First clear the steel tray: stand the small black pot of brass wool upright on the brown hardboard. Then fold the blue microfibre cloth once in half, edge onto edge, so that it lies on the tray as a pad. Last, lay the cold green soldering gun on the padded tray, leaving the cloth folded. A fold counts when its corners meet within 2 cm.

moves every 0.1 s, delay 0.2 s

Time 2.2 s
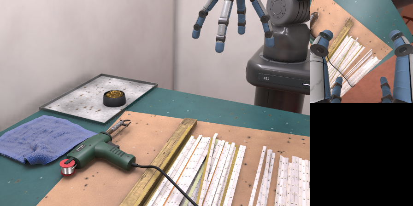C524 R545553457500600500589500455150t500414647i586500647m500586647r414500647e627494498

hold
R495501503t500506500i494500500m500494500r506500500
R487503508500501500500t500512500i489500500m500489500r511500500
R473505517500503500500t500511500i489500500m500489500r511500500
R459508526500505500500t500509499i490500499m500490499r510500499
R447510533500506500500t500506500i489500500m500489500r511500500
R440511538500507500500t500505500i490500500m500490500r510500500
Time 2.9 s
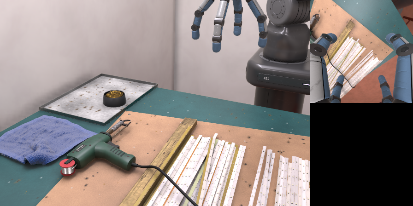C524 R542553459500600500589500454135t500425647i576500647m500576647r424500647e625494498

R436512540500507500500t500505500i495500500m500495500r505500500
R435512541500508500500t500507500i496500500m500496500r504500500
R434513541500507500500t500500501i494500500m500494500r506500500
R434513542500508501500t500509501i479500499m500479499r521500499
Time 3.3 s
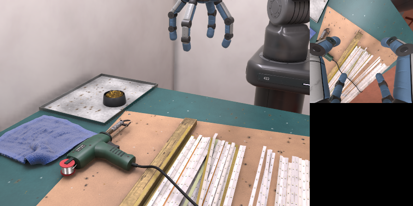C524 R525557470500600500585500448117t500432647i565500647m500565647r435500647e613495495

R434513542500507501500t500501500i500500499m500500499r500500499
R434513542500508501500t500507499i495500500m500495500r505500500
R435512541499507500500t500498499i510500500m500510500r490500500
R437512539499507500500i507500500r493500500
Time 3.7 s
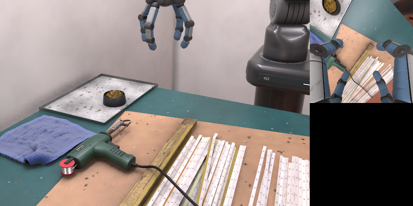C524 R505560482500600500581500442098t500439648i552500646m500553646r448500646e596498494

R446510535500506500500
R457509528500505501500t500499500
R471506519i501500500r499500500
R484503510500502501500m500501500
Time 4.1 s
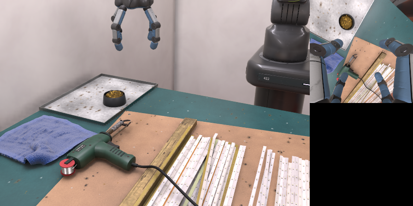C524 R486564494501600500577499436108t500437647i562500647m500561647r438500647e577504496

hold
hold
hold
R499501501500501500500t500501500i499500500m500499500r501500500
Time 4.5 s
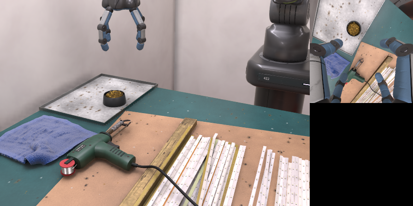C524 R479566499500600500575500434109t500437647i563500647m500562647r437500647e570506499

R497508505500504500500t500505500i495500500m500495500r505500500
R494516510500508500500
R491526515500512500500i495500500m500495500r505500500
R489532518500516500500t500502500i495500500m500495500r505500500
R488536521500518500500
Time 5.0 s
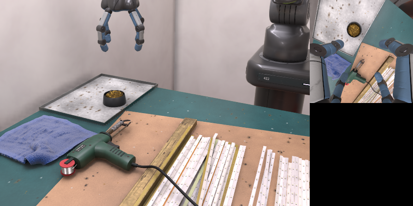C524 R478567500500600500573500431102t500441647i560500646m500559647r440500646e570507499

R487537522500519500500t500502500i497500500r503500500
R487538522500519500500t500502500i498500500r502500500
R486538522500519500500t500501500i497500500m500497500r503500500
R488534520500517500500t500507499i488500499m500488499r512500499
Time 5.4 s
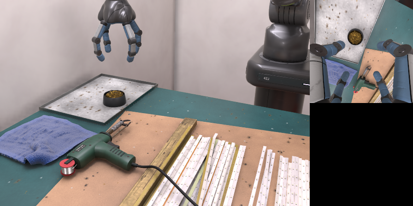C524 R475577506500600500560500420096t500443647i555500646m500555647r445500646e566511498

R489529517500514500500t500502500i497500500m500497500r503500500
R493519511500510500500i502500500m500502500r498500500
R496511506
hold
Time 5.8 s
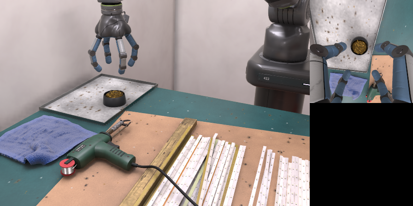C524 R471588512500600500544500410084t500448646i548500646m500548646r452500646e561517499

Rm500502500
hold
hold
R499508498t500502500i497500500m500497500r503500500
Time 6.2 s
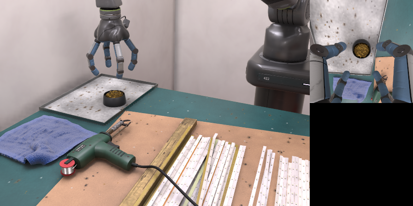C524 R470591513500600500539500408091t500446647i553500646m500553646r447500646e559518499

R498517496t500507499i490500499m500490499r510500499
R498527495t500502500i497500500m500497500r503500500
R498532495i501500500m500501500r499500500
R498532496
R499530497
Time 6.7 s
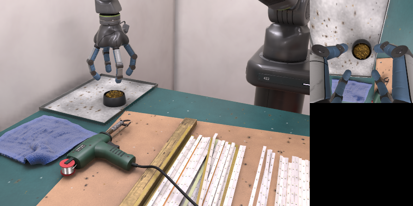C524 R469596512500600500539500408082t500450646i548500646m500548646r452500646e559520498

R499528498
R499526499
R500525500
R500522500
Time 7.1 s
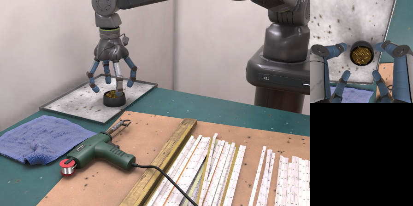C524 R469605511500600500539500408087t500449647i551500646m500551646r449500646e558524497

R500515501
R500509500
hold
Rt500503500i497500500m500497500r503500500
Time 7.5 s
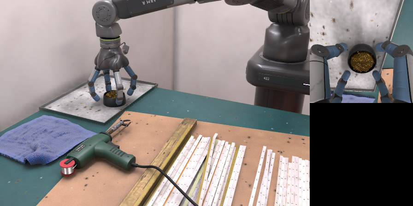C524 R469611511500600500539500408087t500449647i551500646m500551646r449500646e557527497

Rt500508500i492500500m500492500r508500500
Rt500512500i488500500m500488500r512500500
Rt500512500i488500500m500488500r512500500
Rt500512500i488500500m500488500r512500500
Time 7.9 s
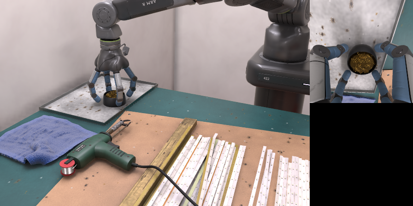C524 R469612511500600500539500408078t500453647i547500646m500547646r453500646e556528497

Rt500502500i498500500m500498500r502500500
Rt500506497i491500497m500490497r508500497
Rt500511495i483499494m500482494r516500494
Rt500513495i481500494m500480494r518500494
Rm500482495r517500495
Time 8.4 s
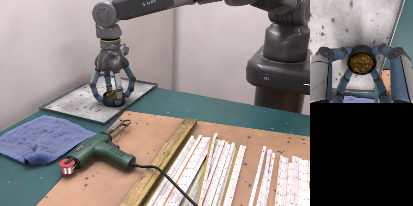C524 R469612511500600500539500408065t500460647i541500647m500541647r459500647e556527497

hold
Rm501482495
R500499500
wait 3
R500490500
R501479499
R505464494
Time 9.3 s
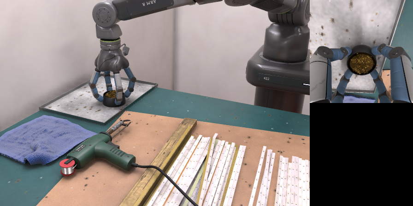C524 R469612511500600500539500408064t500460646i540500646m500540646r460500646e556528497

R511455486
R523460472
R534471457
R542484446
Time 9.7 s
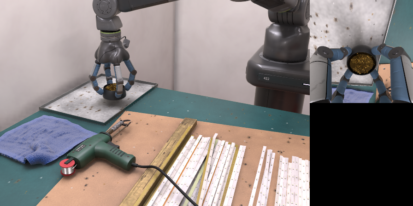C524 R470604510500600500539500408064t500460646i540500646m500540646r460500646e559524497

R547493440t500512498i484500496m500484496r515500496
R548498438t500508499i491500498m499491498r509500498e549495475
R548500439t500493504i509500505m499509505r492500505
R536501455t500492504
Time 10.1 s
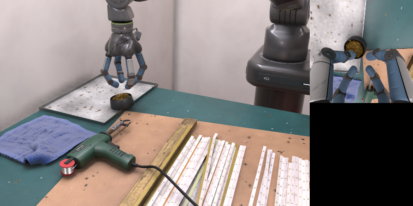C524 R481596496500600500539500408034t500473643i523500641m501523642r476500641e571518490

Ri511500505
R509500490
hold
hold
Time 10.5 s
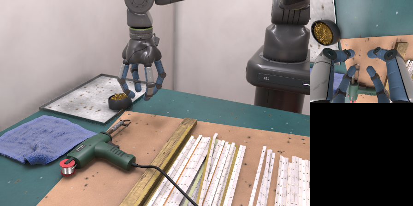C524 R493596481500600500539500408046t500468646i530500646m500531646r470500646e583517485

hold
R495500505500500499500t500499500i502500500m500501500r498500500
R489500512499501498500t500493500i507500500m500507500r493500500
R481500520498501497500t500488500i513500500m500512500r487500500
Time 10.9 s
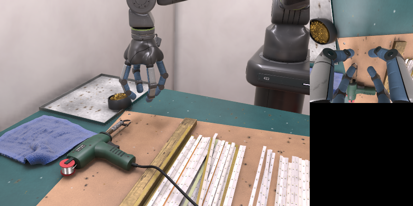C524 R494596480500600500539500408048t500468647i532500647m500532647r469500646e583517484

R475500526497501496500t500484500i517500500m500517500r483500500
R471501530497501495500t500485500i516500500m500516500r484500500
R469501532497501494500
R468501533497502494500
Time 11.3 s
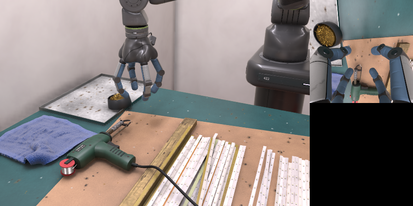C524 R489596484503600499538498408069t500457647i542500647m500542647r458500646e578518487

R468500533497501494500
R469500533497501494500
R470500532497501495500
R474500528497501495500
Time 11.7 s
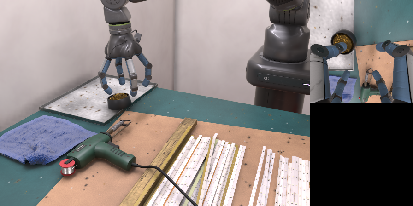C524 R480596494509600496537493407089t500447647i553500647m500553647r448500646e565520493

R479501522498501496500
R486501514
hold
R497500503
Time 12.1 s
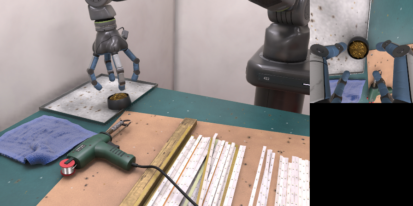C524 R472596503515599493535488407090t500447647i553500647m500553647r447500646e554524502

hold
hold
R502508499500500501500t500501500i499500500m500499500r501500500
R504516498501500502500
R507524497501500503500
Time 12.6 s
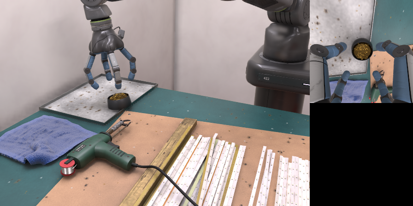C524 R470597504516598492535487407090t500447647i553500647m500553647r447500646e551525504

R508528497502500503500
R506528498
R505526497501500502500
R503523498
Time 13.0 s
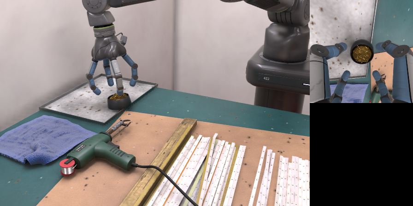C524 R472602504513599493535489407088t500448647i552500647m500552647r448500646e553526501

R503521498
R502515499
hold
hold
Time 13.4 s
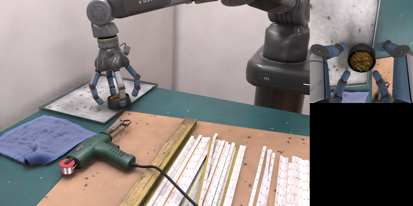C524 R473610503512599494535490407088t500448647i552500647m500552647r448500646e554528499

Rt500503500i497500500m500497500r503500500
Rt500508500i492500500m500492500r508500500
Rt500512500i488500500m500488500r512500500
Rt500512500i488500500m500488500r512500500
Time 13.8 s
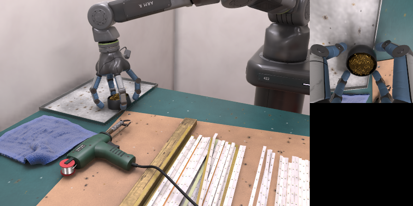C524 R473612503512599494536490407087t500448647i552500647m500552647r448500646e555529498

Rt500512500i488500500m500488500r512500500
Rt500503499i496499499m500496499r503500499
Rt500510496i485499495m500486495r513500496
Rt500517493i474499490m500475490r524500491
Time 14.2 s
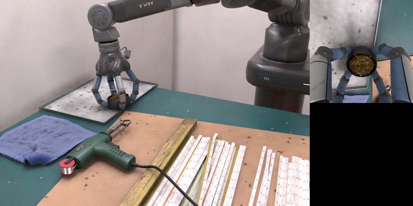C524 R473612503512599494536490407065t500460648i542501647m500541647r460500647e555529498

Rt500520493i471499489m501472489r527500490
Rm501473490
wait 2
R500491500
R501482499
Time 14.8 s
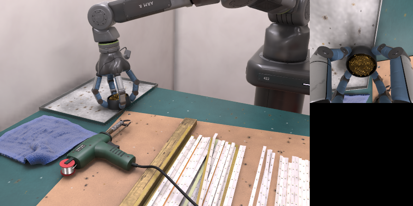C524 R473612503512599494536490407063t500460646i540501646m499539646r461500646e555529498

R504471495
R509466489501500501500
R519469478501500502500
R529475466502499504500
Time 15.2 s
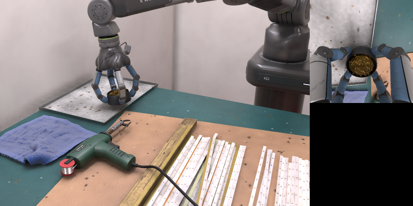C524 R474607502511599494536490407063t500460646i540501646m499539646r461500646e555527498

R537486457502499504500i473498491m501474491
R541492452503498505500
R543497451503498505500
R543499450503498505500
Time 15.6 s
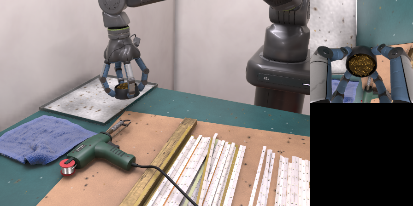C524 R482600493508600496536493407063t500460646i540500646m500539646r461500646e565521493

R542502451502499505500
R540505454502499504500
R531516464502499503500e534507484
R521525477e521513487
